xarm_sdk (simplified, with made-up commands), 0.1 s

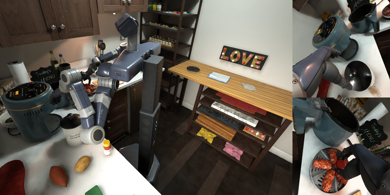R 554 -99 98, 0 0 -100, 82 57 0, 22, tips 11 28 124, 25 64 125, 5 66 125, -10 43 56, -22 42 51. L 270 373 282, 0 0 -100, -100 0 0, 96, tips 15 12 123, 21 -106 124, 4 -106 125, -13 -107 122, -28 -104 102. Base. Camera -386 853 818, 28 -78 -56, -93 -37 5
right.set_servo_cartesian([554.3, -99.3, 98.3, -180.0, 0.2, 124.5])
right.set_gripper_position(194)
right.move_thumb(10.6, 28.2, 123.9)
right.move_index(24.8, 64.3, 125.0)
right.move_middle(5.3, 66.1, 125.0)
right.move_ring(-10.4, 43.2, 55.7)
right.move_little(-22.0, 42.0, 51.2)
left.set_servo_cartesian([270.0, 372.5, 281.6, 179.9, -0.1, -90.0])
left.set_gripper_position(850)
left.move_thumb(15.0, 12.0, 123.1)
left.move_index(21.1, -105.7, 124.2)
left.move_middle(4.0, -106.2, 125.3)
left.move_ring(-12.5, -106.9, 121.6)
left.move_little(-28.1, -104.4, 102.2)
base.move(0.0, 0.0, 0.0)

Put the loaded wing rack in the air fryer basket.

right.set_servo_cartesian([554.8, -100.6, 96.2, -179.9, 0.1, 130.3])
right.set_gripper_position(66)
right.move_thumb(28.4, 66.3, 105.8)
right.move_index(20.7, 45.2, 117.9)
right.move_middle(5.1, 47.9, 117.1)
right.move_ring(-10.6, 43.5, 55.5)
right.move_little(-21.6, 41.9, 51.1)
left.set_servo_cartesian([270.6, 372.5, 281.4, 179.9, -0.1, -90.0])
base.move(-0.1, -0.1, 0.0)
